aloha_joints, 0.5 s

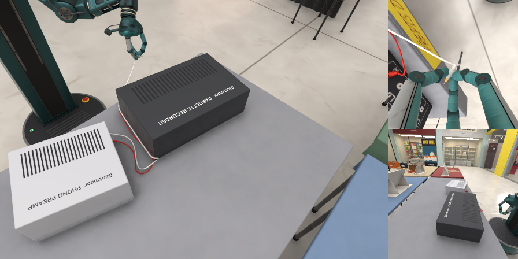R joints -48 34 78 -51 -110 -88, 482 294 876, 21 0 -98, -49 86 -11, 4, tips 0 -18 152, 6 3 148, -6 3 148. Torso joints 655. Base. Camera 1281 -255 1563, -38 48 -79, 73 68 6
[-0.843, 0.595, 1.367, -0.891, -1.922, -1.534, 0.03, 0.000, -0.018, 0.152, 0.006, 0.003, 0.148, -0.006, 0.003, 0.148, 0.655, 0.000, 0.000, 0.000]

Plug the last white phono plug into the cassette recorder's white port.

[-0.843, 0.590, 1.378, -0.892, -1.921, -1.536, 0.20, 0.000, 0.018, 0.129, -0.022, -0.013, 0.120, 0.022, -0.013, 0.120, 0.655, 0.000, 0.000, 0.000]
